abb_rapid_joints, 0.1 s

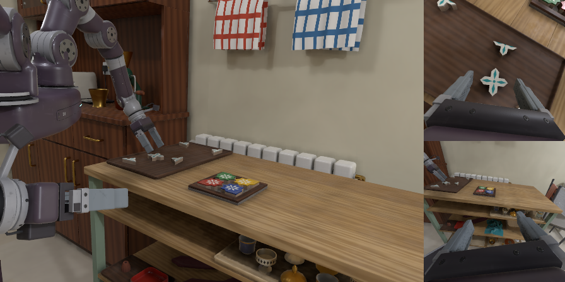R joints 84 72 -8 127 -125 -68 154, 246 -329 911, 70 66 -26, 71 -64 28, 94. L joints 59 26 79 50 61 40 41, 355 441 807, 50 -25 -83, -45 -89 0, 89. Torso joints 735. Base. Camera 324 -826 1120, 20 95 -22, 98 -20 4
T_ROB_R: MoveAbsJ [84.1,72.5,-7.6,126.5,-124.5,-68.1,153.5], vmax, fine, tool0;
T_ROB_R: g_MoveTo 94.0;
T_ROB_L: MoveAbsJ [59.2,26.3,79.4,49.5,60.8,39.5,41.0], vmax, fine, tool0;
T_ROB_L: g_MoveTo 89.4;
Set_torso [734.7];
Set_base [0.0,0.0,0.0];

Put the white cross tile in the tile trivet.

T_ROB_L: MoveAbsJ [59.1,26.3,79.4,49.5,60.8,39.2,41.1], vmax, fine, tool0;
Set_base [0.1,-0.1,0.0];
